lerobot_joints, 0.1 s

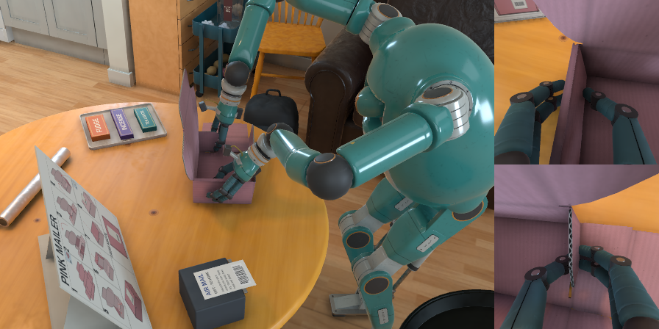R joints 125 53 -119 101 -93 40 -17, 559 -116 22, 25 12 -96, 7 -99 -11, 0, tips 0 -6 145, 12 9 145, -12 9 143. L joints 95 53 -87 115 -152 76 9, 579 109 37, 71 1 -70, 0 -100 -1, 22, tips 0 18 145, 12 -23 146, -12 -19 147. Torso joints 403. Base. Camera 640 1226 970, -10 -79 -60, -99 10 4
{"right_j1.pos": 124.5, "right_j2.pos": 52.6, "right_j3.pos": -119.2, "right_j4.pos": 100.6, "right_j5.pos": -92.8, "right_j6.pos": 40.1, "right_j7.pos": -17.4, "right_grip.pos": 0, "right_thumb_x.pos": 0.0, "right_thumb_y.pos": -6.2, "right_thumb_z.pos": 144.8, "right_index_x.pos": 11.5, "right_index_y.pos": 9.4, "right_index_z.pos": 145.4, "right_middle_x.pos": -11.5, "right_middle_y.pos": 8.7, "right_middle_z.pos": 143.2, "left_j1.pos": 94.9, "left_j2.pos": 53.1, "left_j3.pos": -87.1, "left_j4.pos": 115.0, "left_j5.pos": -152.4, "left_j6.pos": 75.7, "left_j7.pos": 8.7, "left_grip.pos": 17, "left_thumb_x.pos": 0.0, "left_thumb_y.pos": 17.5, "left_thumb_z.pos": 145.4, "left_index_x.pos": 11.5, "left_index_y.pos": -23.4, "left_index_z.pos": 146.5, "left_middle_x.pos": -11.5, "left_middle_y.pos": -19.1, "left_middle_z.pos": 146.8, "t1.pos": 402.5, "forward.pos": 0.0, "left.pos": 0.0, "turn_left.pos": 0.0}

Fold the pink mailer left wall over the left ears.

{"right_j1.pos": 124.2, "right_j2.pos": 52.4, "right_j3.pos": -119.2, "right_j4.pos": 100.3, "right_j5.pos": -92.7, "right_j6.pos": 39.9, "right_j7.pos": -17.6, "right_grip.pos": 0, "right_thumb_x.pos": 0.0, "right_thumb_y.pos": 5.1, "right_thumb_z.pos": 139.0, "right_index_x.pos": 11.5, "right_index_y.pos": 1.1, "right_index_z.pos": 142.5, "right_middle_x.pos": -11.5, "right_middle_y.pos": 4.3, "right_middle_z.pos": 141.5, "left_j1.pos": 94.5, "left_j2.pos": 53.2, "left_j3.pos": -87.1, "left_j4.pos": 114.7, "left_j5.pos": -152.5, "left_j6.pos": 75.1, "left_j7.pos": 8.8, "left_grip.pos": 2, "left_thumb_x.pos": 0.0, "left_thumb_y.pos": 4.5, "left_thumb_z.pos": 140.4, "left_index_x.pos": 11.5, "left_index_y.pos": -14.4, "left_index_z.pos": 143.5, "left_middle_x.pos": -11.5, "left_middle_y.pos": -4.1, "left_middle_z.pos": 141.8, "t1.pos": 402.3, "forward.pos": 0.1, "left.pos": 0.0, "turn_left.pos": 0.0}
